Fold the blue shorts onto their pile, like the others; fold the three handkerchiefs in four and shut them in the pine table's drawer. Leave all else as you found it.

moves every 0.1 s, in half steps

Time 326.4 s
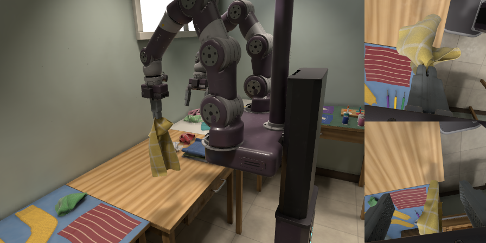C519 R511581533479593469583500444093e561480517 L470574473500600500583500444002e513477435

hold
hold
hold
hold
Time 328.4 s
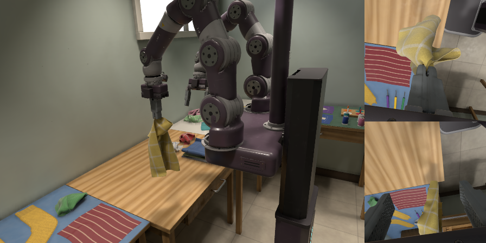C519 R510581532479593469583500444093e561480517 L470574472500600500583500444002e513477435

hold
hold
hold
hold
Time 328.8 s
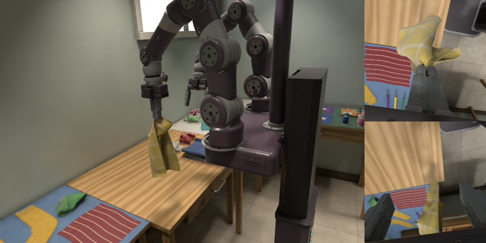C519 R510581532479593469583500444093e561480517 L470574472500600500583500444002e513477435

hold
hold
hold
hold
hold
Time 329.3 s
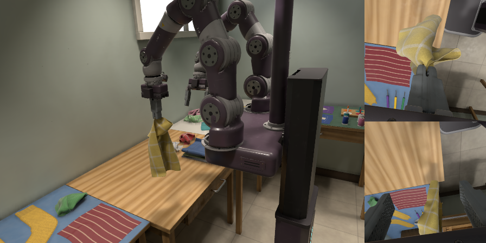C519 R510581532479593469583500444093e561480517 L470574472500600500583500444002e513477435

R507502505501506497500 L507508505500506500500
R512508514502514495500 L512518514500512500500
R518514522503520492500 L517528525500516500500
R522516527503526487500 L521536532500522500500
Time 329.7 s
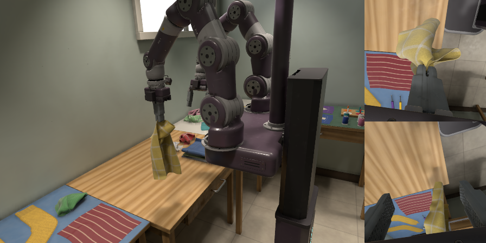C519 R513583536480594472576497435093e561481518 L473579477500600499577499436002e511478438

R523518529504528487500 L521540534501524502500
R521520530504528487500 L521540532503524501500
R521520525504528487500 L520540530502524499500
R521520523506528486500 L519538529502526499500
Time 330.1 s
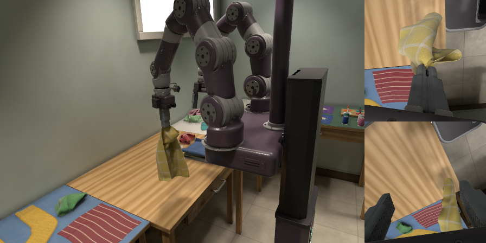C519 R518588542484596478559492420093e560481520 L477588484500600499564499423002e508481445

R520520521506528486500 L518538527502526499500
R519520520504528487500 L515536526503524501500
R519520520505528488500 L515536526503522501500
R519520520509528491500 L515536526502520499500
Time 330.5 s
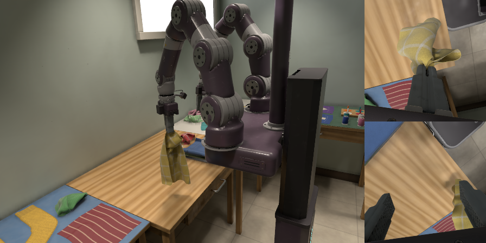C519 R522593547490598485540490409093e558483523 L480596490500600500549500413002e506485453

R519522520509528491500 L513534527500520500500
R519524520509528491500 L513534527501520502500
R516524519509530491500 L511534526503518501500
R515522517509530491500 L509534522502518499500
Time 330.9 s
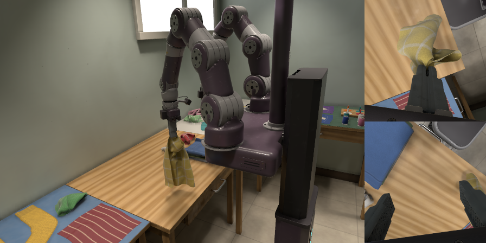C519 R525598552494600493517494402093e557484525 L482604496500600500536500407002e504490461

R513522513509528491500 L506534521502520499500
R514522511509528491500 L504534518500520500500
R513522507507526492500 L499534516501516502500
R509522504506524495500 L496534515504512503500
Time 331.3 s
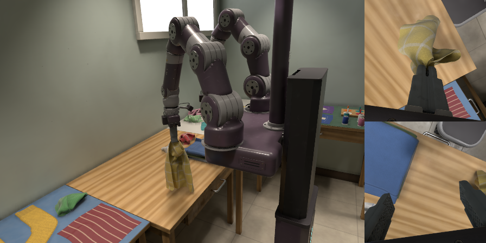C519 R528604555499600499497499400093e554486528 L483612501500600500523500403002e502496468

R508520503505522497500 L490536516504508503500
R508520503502520499500 L484536517504502504500
R507520501500518500500 L476536519504500504500
R505520502500516500500 L473538522504500504500
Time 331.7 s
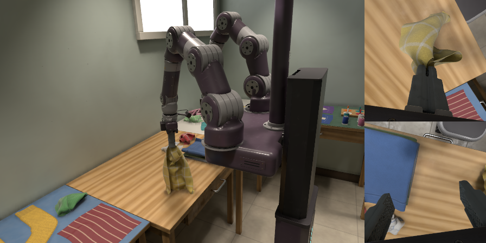C519 R529608556500600500483500401093e551489531 L479620505497600502521502402002e498502473

R505520502500516500500 L470538524503500505500
R504518500500516500500 L469534522503500505500
R504510498500510500500 L479520513
hold
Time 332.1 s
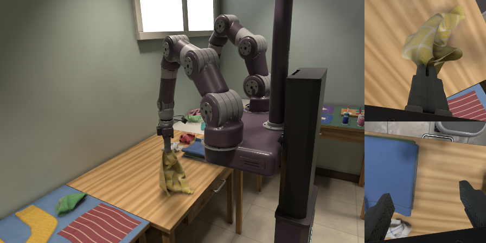C519 R530612557500600500473500404093e550491533 L473627510495600503521504402002e495510478

hold
L501496497
hold
hold
